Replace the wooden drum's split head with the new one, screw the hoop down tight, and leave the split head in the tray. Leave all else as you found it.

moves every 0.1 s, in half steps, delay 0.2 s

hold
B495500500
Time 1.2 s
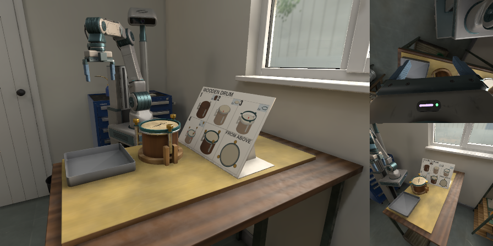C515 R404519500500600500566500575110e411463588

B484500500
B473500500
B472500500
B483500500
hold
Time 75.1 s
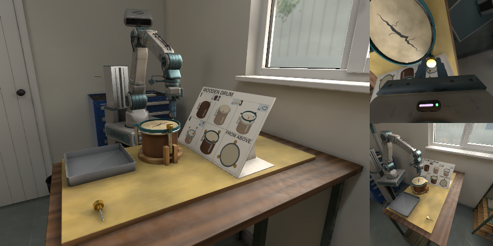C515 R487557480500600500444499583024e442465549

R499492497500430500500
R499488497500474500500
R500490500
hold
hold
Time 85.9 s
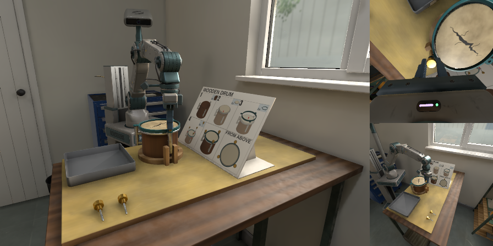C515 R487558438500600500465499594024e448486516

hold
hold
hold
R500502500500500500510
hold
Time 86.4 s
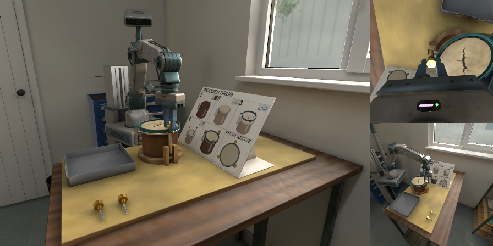C515 R487558438500600500429500570024e447486515

hold
hold
R500498500500528500500
R500500500500576500500
R502500501499608497500
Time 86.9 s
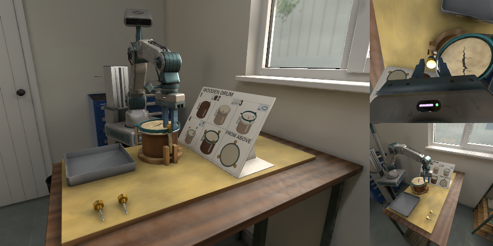C515 R487558438500600500434500575034e447486515

R500500500498618499500
R498498499500622500500
R500500500500622500500
R500500500501620498500
R500500500501620498500
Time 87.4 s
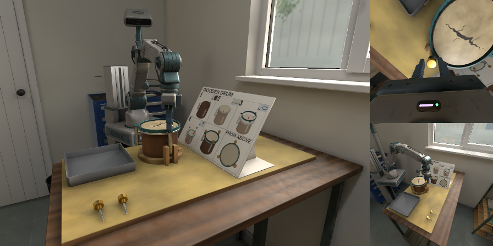C515 R487558437500600500534500594034e452486518

R500500500500622500500
R502500501500622500500
R499500502500620500500
R500500500500620500500
R500500500500622500500
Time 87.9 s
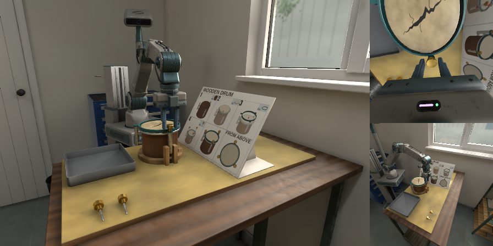C515 R487558438500600500598500521034e458487520

R500500500498622499500
R499500502498620499500
R500500500501620498500
R500500500501620498500
R500500500500622500500
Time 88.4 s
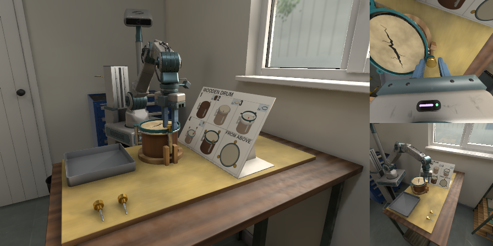C515 R487558438500600500552500415034e464488522

R502498501500622500500
R502500501500620500500
R500500500500594500479
R500500500500546500500
hold
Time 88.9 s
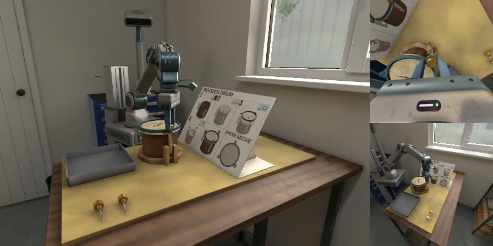C515 R487558438500600501452500412025e470491524

hold
R498498499500474500500
R498498499500426500500
R498498499500392500500
R498498499500380500500
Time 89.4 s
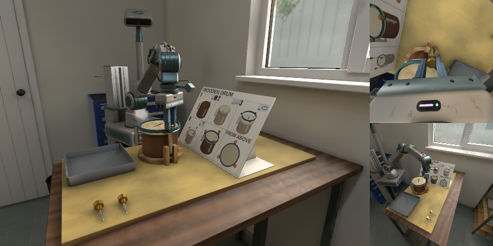C515 R487558438500600501470501405024e469490523

R498498499500378500500
R498498499500378500500
R498498499500380500500
R498498499500380500500e483494495
R500498500500378500500
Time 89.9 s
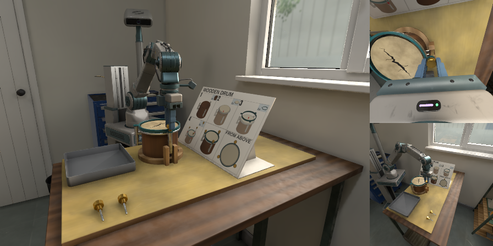C515 R487558438500600500572500431024e462488522

R500498500500378500500
R500498500500380500500
R500498500500380500500
R500498500499378502500
R501498498499378502500
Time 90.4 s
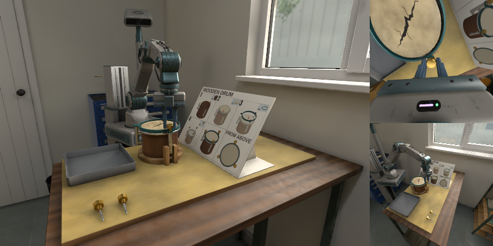C515 R487558438500600500597500524024e457486520

R500498500499378502500
R500500500499380502500
R500500500499380502500
R500500500499378502500
R500500500500378500500
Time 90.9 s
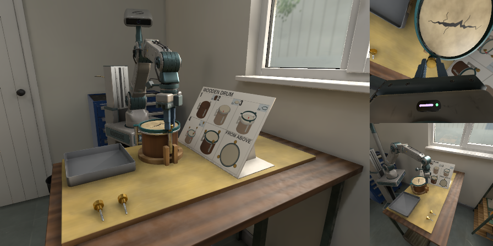C515 R487558438500600500509500600024e451486517

R500500500500380500500
R500500500500406500500
R500500500500452500500
hold
hold
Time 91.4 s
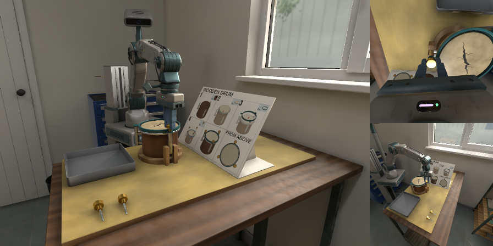C515 R487558437500600500429500570024e446486515

R500500500500502500510
hold
hold
hold
R500500500500508500500
